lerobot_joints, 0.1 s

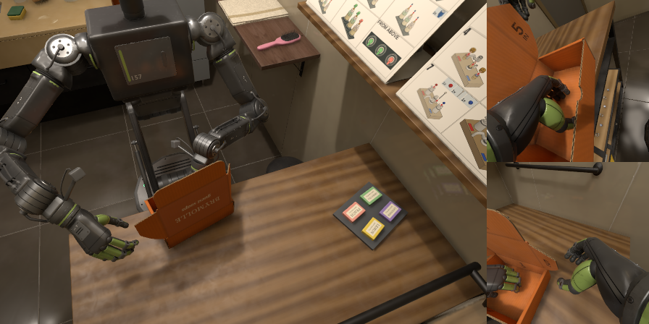R joints 56 47 -47 89 84 -57 27, 572 -173 986, -9 58 -81, 98 20 3, 46, tips 15 17 124, 21 77 125, 4 78 125, -13 78 121, -28 80 109. L joints 36 21 -50 105 37 -74 10, 455 6 837, 0 0 -100, -69 72 0, 53, tips 15 -15 124, 20 -84 125, 4 -81 125, -13 -83 122, -27 -85 110. Torso joints 419. Base. Camera 963 -26 1734, -55 23 -81, 35 93 3
{"right_j1.pos": 56.4, "right_j2.pos": 47.4, "right_j3.pos": -47.0, "right_j4.pos": 88.7, "right_j5.pos": 84.2, "right_j6.pos": -57.1, "right_j7.pos": 26.8, "right_grip.pos": 48, "right_thumb_x.pos": 14.6, "right_thumb_y.pos": 16.6, "right_thumb_z.pos": 124.1, "right_index_x.pos": 21.0, "right_index_y.pos": 77.4, "right_index_z.pos": 125.2, "right_middle_x.pos": 3.7, "right_middle_y.pos": 77.5, "right_middle_z.pos": 125.1, "right_ring_x.pos": -12.9, "right_ring_y.pos": 77.6, "right_ring_z.pos": 121.4, "right_little_x.pos": -27.7, "right_little_y.pos": 79.9, "right_little_z.pos": 109.2, "left_j1.pos": 36.4, "left_j2.pos": 21.0, "left_j3.pos": -49.6, "left_j4.pos": 105.0, "left_j5.pos": 37.0, "left_j6.pos": -74.3, "left_j7.pos": 10.0, "left_grip.pos": 55, "left_thumb_x.pos": 15.2, "left_thumb_y.pos": -15.2, "left_thumb_z.pos": 123.9, "left_index_x.pos": 20.3, "left_index_y.pos": -84.4, "left_index_z.pos": 125.0, "left_middle_x.pos": 3.8, "left_middle_y.pos": -81.1, "left_middle_z.pos": 124.6, "left_ring_x.pos": -12.6, "left_ring_y.pos": -82.7, "left_ring_z.pos": 121.9, "left_little_x.pos": -27.3, "left_little_y.pos": -84.7, "left_little_z.pos": 109.6, "t1.pos": 418.8, "forward.pos": 0.0, "left.pos": 0.0, "turn_left.pos": 0.0}

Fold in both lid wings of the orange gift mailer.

{"right_j1.pos": 58.5, "right_j2.pos": 40.5, "right_j3.pos": -44.4, "right_j4.pos": 72.2, "right_j5.pos": 95.8, "right_j6.pos": -62.0, "right_j7.pos": 10.8, "right_grip.pos": 49, "right_thumb_x.pos": 14.8, "right_thumb_y.pos": 16.4, "right_thumb_z.pos": 124.1, "right_index_x.pos": 21.0, "right_index_y.pos": 77.6, "right_index_z.pos": 125.2, "right_middle_x.pos": 3.7, "right_middle_y.pos": 78.1, "right_middle_z.pos": 125.1, "right_ring_x.pos": -12.9, "right_ring_y.pos": 77.2, "right_ring_z.pos": 121.4, "right_little_x.pos": -27.6, "right_little_y.pos": 80.0, "right_little_z.pos": 109.1, "left_j1.pos": 36.0, "left_j2.pos": 20.8, "left_j3.pos": -50.6, "left_j4.pos": 103.2, "left_j5.pos": 37.0, "left_j6.pos": -75.1, "left_j7.pos": 9.7, "left_grip.pos": 57, "left_thumb_x.pos": 15.0, "left_thumb_y.pos": -12.5, "left_thumb_z.pos": 124.9, "left_index_x.pos": 21.4, "left_index_y.pos": -82.7, "left_index_z.pos": 125.1, "left_middle_x.pos": 3.9, "left_middle_y.pos": -82.0, "left_middle_z.pos": 125.5, "left_ring_x.pos": -12.5, "left_ring_y.pos": -82.9, "left_ring_z.pos": 121.9, "left_little_x.pos": -27.3, "left_little_y.pos": -84.0, "left_little_z.pos": 109.6, "t1.pos": 418.2, "forward.pos": 0.0, "left.pos": 0.0, "turn_left.pos": 0.0}
